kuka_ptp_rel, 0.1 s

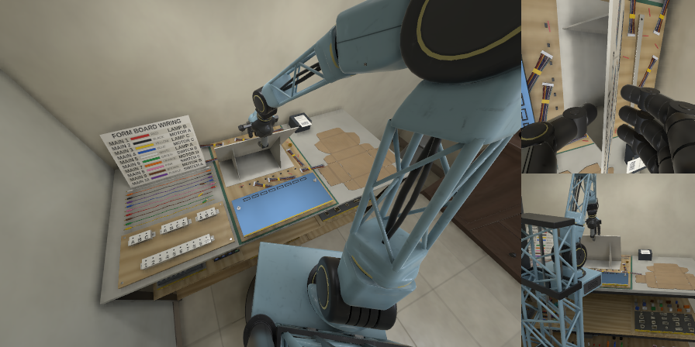R joints 0 17 31 117 -20 27 18, 634 295 262, 33 17 -93, 82 43 37, 28, tips 0 -27 175, 30 24 178, 0 24 178, -30 24 178. Torso joints 487. Base. Head 7 54. Camera 13 212 827, 59 7 -81, 12 -99 0

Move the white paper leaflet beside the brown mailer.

GRIP(20.6)
SET_thumb({thumb_x 0.0, thumb_y 1.1, thumb_z 0.0})
SET_index({index_x 0.0, index_y -1.2, index_z 0.0})
SET_middle({middle_x 0.0, middle_y -1.2, middle_z 0.0})
SET_ring({ring_x 0.0, ring_y -1.2, ring_z 0.0})
